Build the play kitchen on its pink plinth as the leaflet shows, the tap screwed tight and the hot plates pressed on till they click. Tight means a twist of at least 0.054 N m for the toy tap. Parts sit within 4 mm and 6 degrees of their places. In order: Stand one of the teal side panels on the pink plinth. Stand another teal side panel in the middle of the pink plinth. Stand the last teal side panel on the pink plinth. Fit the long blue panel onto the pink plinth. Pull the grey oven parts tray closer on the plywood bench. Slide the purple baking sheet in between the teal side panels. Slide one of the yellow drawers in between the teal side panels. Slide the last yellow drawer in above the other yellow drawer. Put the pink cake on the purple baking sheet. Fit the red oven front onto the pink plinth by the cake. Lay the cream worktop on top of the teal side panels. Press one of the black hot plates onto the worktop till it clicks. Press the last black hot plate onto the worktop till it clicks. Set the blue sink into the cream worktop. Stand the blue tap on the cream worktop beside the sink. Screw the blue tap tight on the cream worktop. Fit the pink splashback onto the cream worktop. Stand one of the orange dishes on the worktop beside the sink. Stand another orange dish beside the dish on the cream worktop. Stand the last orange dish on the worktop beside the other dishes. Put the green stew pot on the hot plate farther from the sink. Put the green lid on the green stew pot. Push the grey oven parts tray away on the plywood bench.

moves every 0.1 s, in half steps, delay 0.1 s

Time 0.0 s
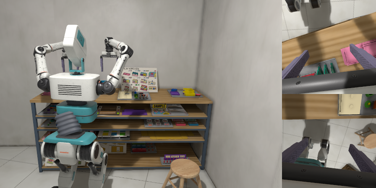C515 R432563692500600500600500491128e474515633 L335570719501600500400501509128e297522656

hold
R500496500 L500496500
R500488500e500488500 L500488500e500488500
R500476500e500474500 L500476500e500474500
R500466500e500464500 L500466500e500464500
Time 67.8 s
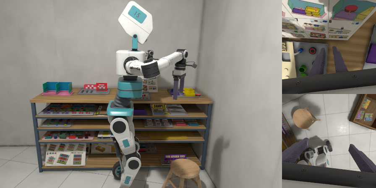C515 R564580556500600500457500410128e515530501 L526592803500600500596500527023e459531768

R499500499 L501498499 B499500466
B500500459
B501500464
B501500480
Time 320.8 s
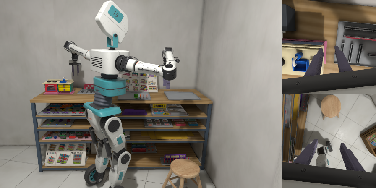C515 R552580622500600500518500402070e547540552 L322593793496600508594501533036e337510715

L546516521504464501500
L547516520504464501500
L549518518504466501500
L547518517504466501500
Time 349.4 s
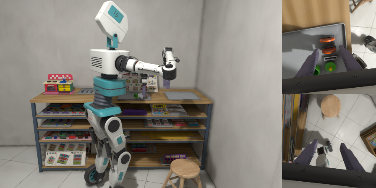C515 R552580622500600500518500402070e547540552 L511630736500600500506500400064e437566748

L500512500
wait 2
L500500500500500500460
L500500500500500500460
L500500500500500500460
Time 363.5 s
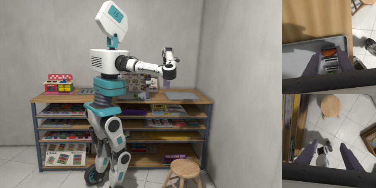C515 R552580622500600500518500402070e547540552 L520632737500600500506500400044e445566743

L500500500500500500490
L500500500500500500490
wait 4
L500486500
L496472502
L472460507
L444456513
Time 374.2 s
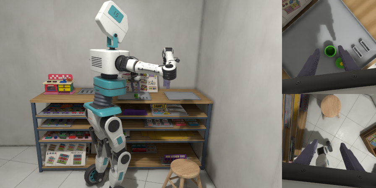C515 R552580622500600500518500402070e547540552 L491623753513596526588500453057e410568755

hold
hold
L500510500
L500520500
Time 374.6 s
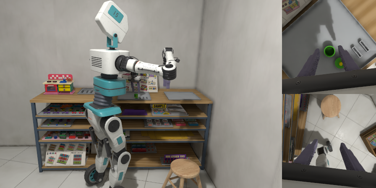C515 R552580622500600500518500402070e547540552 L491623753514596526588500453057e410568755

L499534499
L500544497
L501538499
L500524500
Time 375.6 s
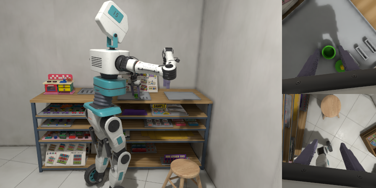C515 R552580622500600500518500402070e547540552 L491633752514596526588500453057e409572753

hold
L500500500500500500460
L500500500500500500490
L500500500500500500490
L500500500500500500490
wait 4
L500486500
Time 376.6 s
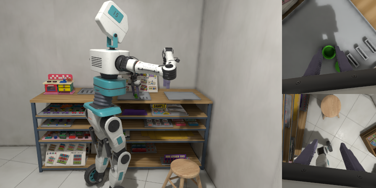C515 R552580622500600500518500402070e547540552 L491634752514596526588500453038e409572753

L496472502500498500500
L474462511500494500500
L447460522499490501500
L423466532499484501500
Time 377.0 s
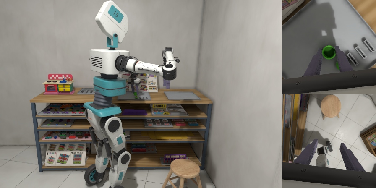C515 R552580622500600500518500402070e547540552 L489628753513596526589500455038e407570754

L408474537500480500500
L402476537500480500500
L402476537500480503500
L401476536500480503500
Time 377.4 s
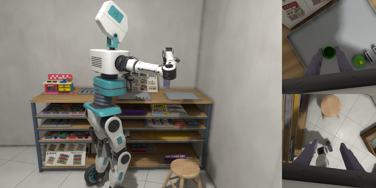C515 R552580622500600500518500402070e547540552 L470621760510595528594499467038e389562756

L401478533499480501500
L399476532499480501500
L399476532500480500500
L399476529500480500500
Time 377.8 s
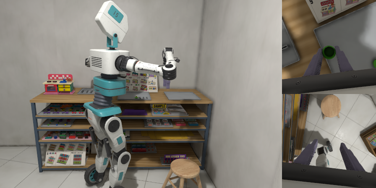C515 R552580622500600500518500402070e547540552 L447616767505596529598500482038e369547753

L399476526499480501500
L398476525499480501500e436404446
L398476525499478501500e443410438
L397474522500478500500e454416432
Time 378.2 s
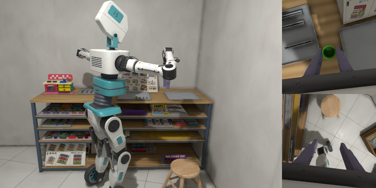C515 R552580622500600500518500402070e547540552 L425611773501596529600500497038e353525742

L396476521500480503500
L396476518499480501500
L397476516499480501500
L396474515501480501500
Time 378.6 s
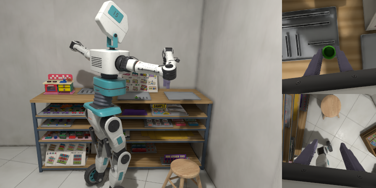C515 R552580622500600500518500402070e547540552 L402605777496596528599500514038e344508727

L394474514500478500500
L396476512500478500500
L396476509499480501500
L396474507500480503500e485488445
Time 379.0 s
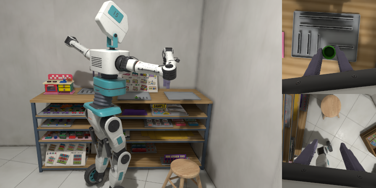C515 R552580622500600500518500402070e547540552 L378600779492596528595499530038e340499711

L396474507500480503500
L395476504499478501500
L394476502500478500500
L395476501500480500500
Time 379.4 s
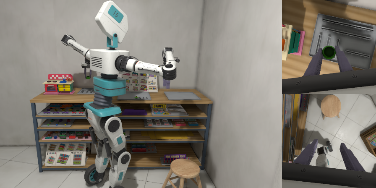C515 R552580622500600500518500402070e547540552 L355594780487596526590500544038e338497700

L395474498499480501500
L395474498500478503500
L395474498501478501500e491512481
L395476495500480500500
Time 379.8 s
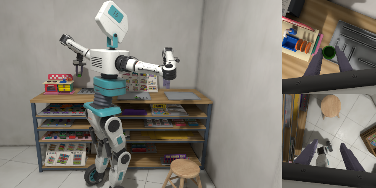C515 R552580622500600500518500402070e547540552 L331588779483596523581500558038e337497694

L395476492499480501500
L395482490500478503500
L395488490501478501500
L395496487501478501500
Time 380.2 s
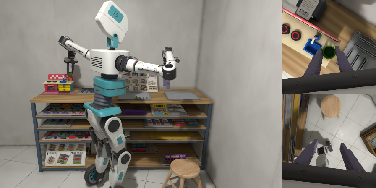C515 R552580622500600500518500402070e547540552 L308583777480596520571500570038e335500692

L395502487500478503500
L395506484500478503500e487536520
L397514481499480501500e488542524
L400532481499480501500
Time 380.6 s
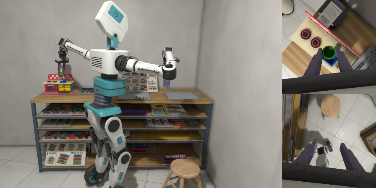C515 R552580622500600500518500402070e547540552 L285583773477596517558500581038e332506695

L407546482500480503500
L417550483500484503500
L427546484500486503500
L447534489500490503500
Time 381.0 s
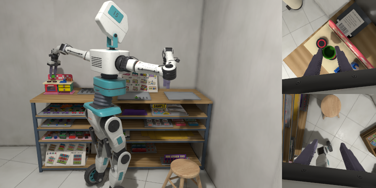C515 R552580622500600500518500402070e547540552 L264592768475596513546500589038e330518703

L469520495500494503500
L486508498500496503500
hold
L500500500500500500500
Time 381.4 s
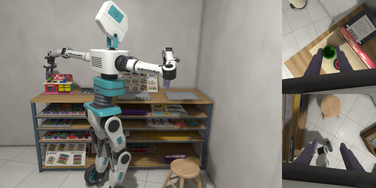C515 R552580622500600500518500402070e547540552 L256597766473596512541500591038e331525709

hold
hold
L501508501
L501516501
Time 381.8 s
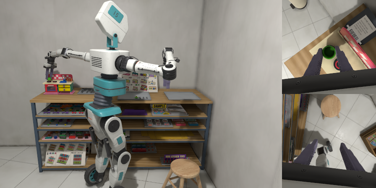C515 R552580622500600500518500402070e547540552 L256597766473596512541500591038e331525709

L501518501
L500514500
L500508500
hold
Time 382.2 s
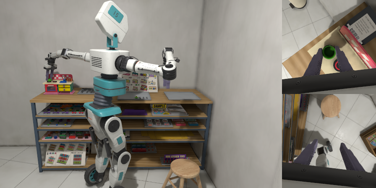C515 R552580622500600500518500402070e547540552 L257601766473596512541500591038e331527709

hold
L500504500500500500518
hold
hold
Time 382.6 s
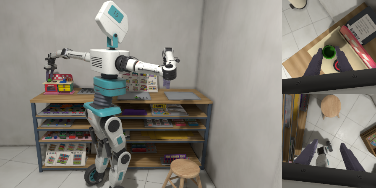C515 R552580622500600500518500402070e547540552 L257601766473595512541500591038e331527709

hold
hold
hold
L500492500
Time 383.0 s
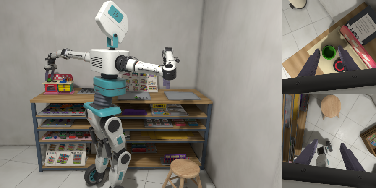C515 R552580622500600500518500402070e547540552 L257601766473596512541500591056e331527709

L500480500
L501458501500500500478
L507432504
L525422515500504500500
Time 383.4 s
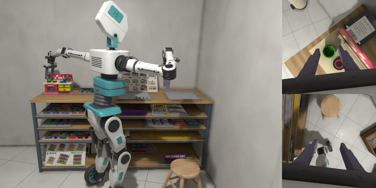C515 R552580622500600500518500402070e547540552 L257594767473596512541500591056e331524709

L548432528500510500500
L571456541501514501500
L587480551501516501500e505460480
L595496553501518501500
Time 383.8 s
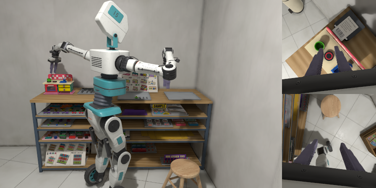C515 R552580622500600500518500402070e547540552 L269582774473595514548500588034e333512705

L595502553501518501500
L597502549501518501500
L599500546503520500500
L602500543503520500500e509482503
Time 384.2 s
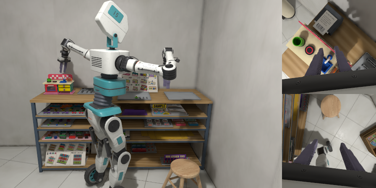C515 R552580622500600500518500402070e547540552 L290582786473594519560501580034e335505704

L602500540501520501500e509486505
L603500539501520501500
L603500536503520500500
L604506532504520501500
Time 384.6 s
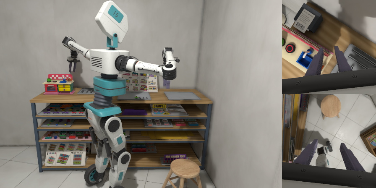C515 R552580622500600500518500402070e547540552 L313581796475594524571501570034e337501706

L606516524503520500500
L605522519503520500500
L605524516503522500500e506504520
L608526513503522500500
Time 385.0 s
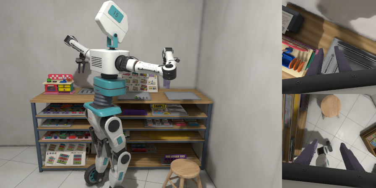C515 R552580622500600500518500402070e547540552 L336585801478593530581500558034e340498710

L607526512503520500500
L605526508503520500500
L606524503504522501500
L608524499504522501500
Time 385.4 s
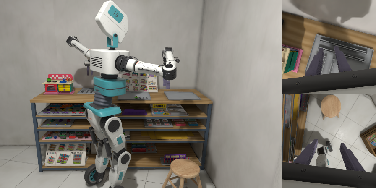C515 R552580622500600500518500402070e547540552 L360591804482592535590500544034e343499717

L607526493503520500500
L606526489503522500500
L606526483503522500500e511532538
L607524479503520500500
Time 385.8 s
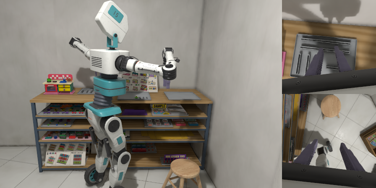C515 R552580622500600500518500402070e547540552 L384596803488591540596500529034e346502725

L605524475503520500500
L602524469503522500500
L601524465503522500500
L601526462503520500500
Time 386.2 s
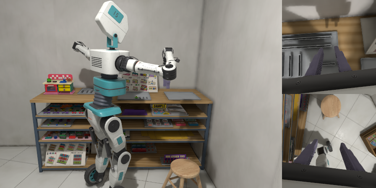C515 R552580622500600500518500402070e547540552 L407602797494590543599501513034e349511735

L600526460504520498500
L599524455504520498500
L594522451503520500500
L593522447503520500500
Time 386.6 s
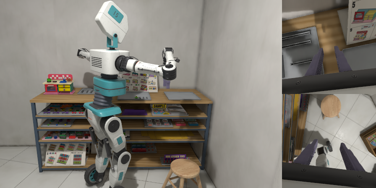C515 R552580622500600500518500402070e547540552 L429607788501589546600500498034e356527745

L591524443503520497500
L590524442503518497500e563592520
L588522437503518500500
L587520433503518500500
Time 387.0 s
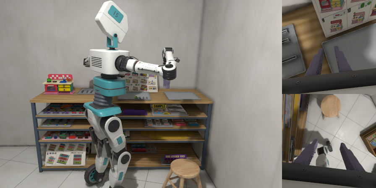C515 R552580622500600500518500402070e547540552 L450612776508588547599500484034e368550752

L584522430503518500500
L582522429503518497500
L579520426503518497500e582554491
L576520424501516499500e586532498
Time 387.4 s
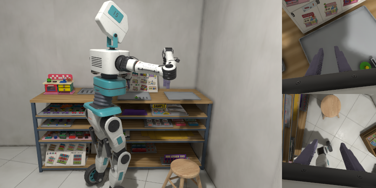C515 R552580622500600500518500402070e547540552 L469617761515587548595500470034e386567753

L575520422501516499500e591510502
L571518424501516499500e589494504
L567518428501516499500e586486501
L555514444501514499500e571480500
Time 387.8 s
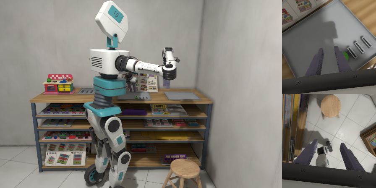C515 R552580622500600500518500402070e547540552 L486621745521586547591500459034e406571753

L536510465500508500500e548482501
L519506480499504499500e527484503
hold
hold
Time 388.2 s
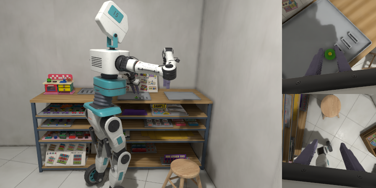C515 R552580622500600500518500402070e547540552 L493623738524585547589500454034e418568754

hold
L500508500
L500516500e501494501
L499528499e506490503
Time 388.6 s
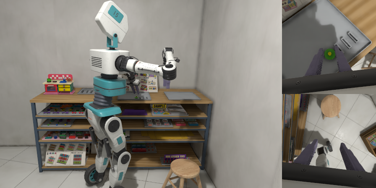C515 R552580622500600500518500402070e547540552 L493624738524585546589500454034e418567754

L499536499e503500500
L500530500
L500520500500500500500
L500510500
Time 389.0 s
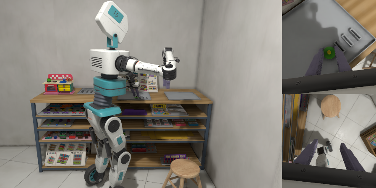C515 R552580622500600500518500402070e547540552 L493631737524585546589500454034e419567754

hold
hold
L500500500500500500466
hold
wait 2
